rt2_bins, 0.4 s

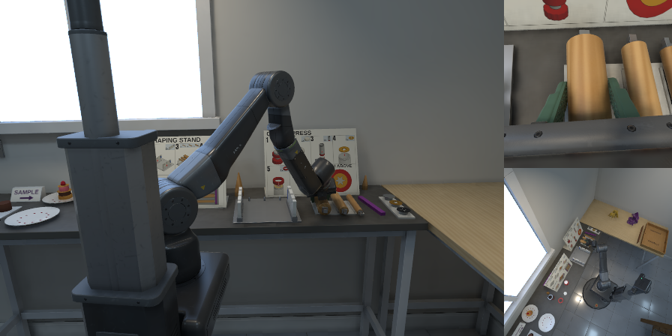R 605 -424 35, 70 -6 -71, 7 -99 15, 49. Base. Camera -648 -303 496, 96 12 -26, 12 -99 -2

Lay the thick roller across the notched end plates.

0 131 131 153 133 127 116 164 128 128 128
